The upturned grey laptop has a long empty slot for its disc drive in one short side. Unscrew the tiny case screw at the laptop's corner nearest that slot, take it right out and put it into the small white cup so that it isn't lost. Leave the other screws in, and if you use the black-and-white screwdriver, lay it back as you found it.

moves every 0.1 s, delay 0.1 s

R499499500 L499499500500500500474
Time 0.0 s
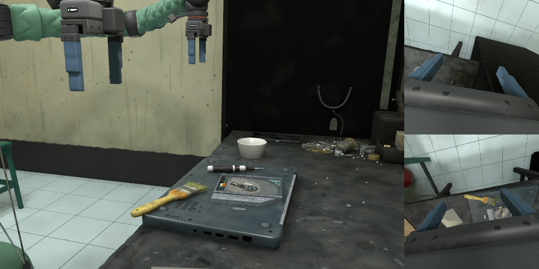C514 R457518400500600500526500597110e343478347 L495515555500600500526500597110e421476657

L500501492500499499500
L501505480500498498500
L502509466500497497500
L503513455500496496500
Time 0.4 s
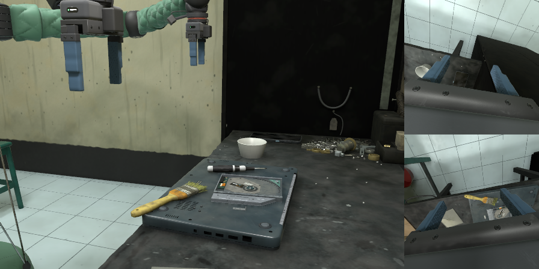C514 R457518400500600500526500597110e343478347 L496517547502600500523499597084e425477652

L502515449499495496500e521506459
L502516447499495496500
L503514448499495495500
L503514449499495495500
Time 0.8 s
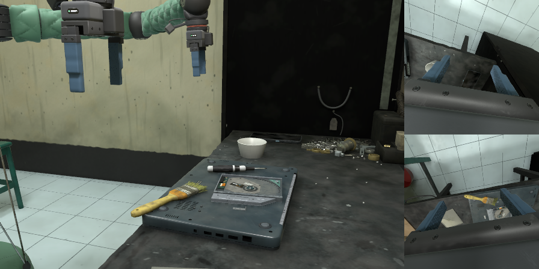C514 R457518400500600500526500597110e343479347 L498524525508600500516499599084e433479637

L503515450499495496500e517509452
R499498501 L504515450499495496500e516507450
L504515448499495495500e514509449
L503516449499495495500e512512449
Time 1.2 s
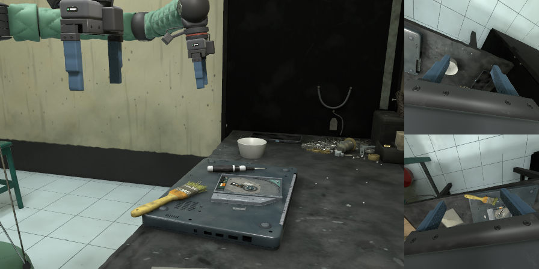C514 R457518400500600500526500597110e343478347 L500531504514599500508499600084e439482619

L503513450499495495500e510510449
L503515449499495495500e509509445
L504515451499495495500
R499497502 L504515449499495495500
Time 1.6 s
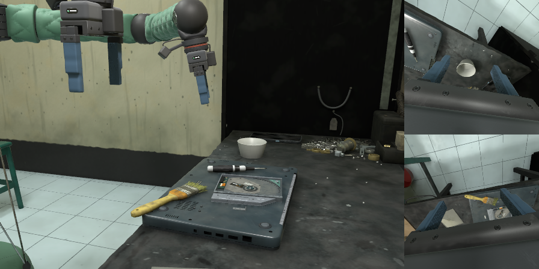C514 R457518400500600500526500597110e343478347 L503538482520598501501499600084e443484599

L504515451499495495500
L504514451499495495500e500510443
L503514452e498510441
L503513454e495511444
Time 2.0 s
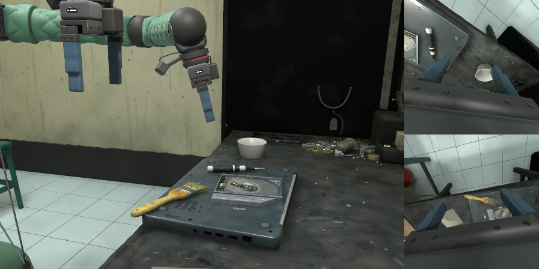C514 R457518400500600500526500597110e343478347 L505545460525597502494499600084e444487578

L502512457e493510446
L502512459
L502510463
L501508470
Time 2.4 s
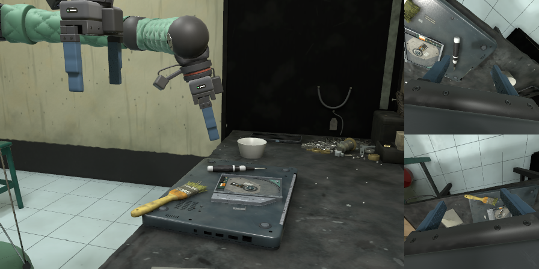C514 R457518400500600500526500597110e343478347 L507551443525597502494499600084e441490558

L500504481
L500501493
hold
L499498502
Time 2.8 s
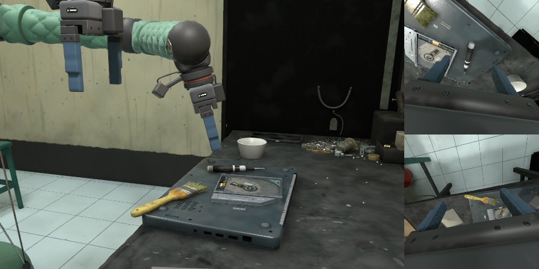C514 R457518400500600500526500597110e343478347 L507552437526597502494500600084e440491553

L499498502500500499460
L504500503500501500460
L511502507500504501460
L519506512500508502460
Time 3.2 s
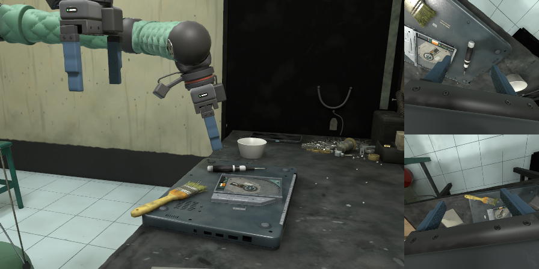C514 R457518400500600500526500597110e343478347 L509553438525597501497499600059e440492553

L525508516500510503460
L528509517500511503460
L528509517500512503500e496508486
L528509517500512503500e495507482
